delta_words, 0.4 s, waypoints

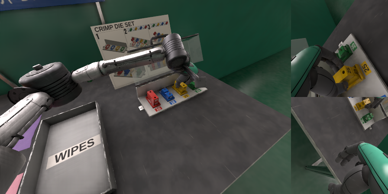R 428 226 92, 25 96 -10, -71 25 66, 47, tips 15 16 124, 24 78 126, 6 78 125, -10 40 66, -22 39 59. L 148 288 353, -10 95 28, -89 4 -46, 23, tips 14 -27 124, 23 -64 125, 6 -65 125, -11 -43 56, -22 -42 51. Base. Head 12 28. Camera 340, -5 71 70, 100 7 0

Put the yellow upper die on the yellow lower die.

R right 0 close 1r500500500l501500500 L right 3 up 22 near 16 tipaway 0 open 26t501513500i500486500m500486500r500502506l500502506 B500500500
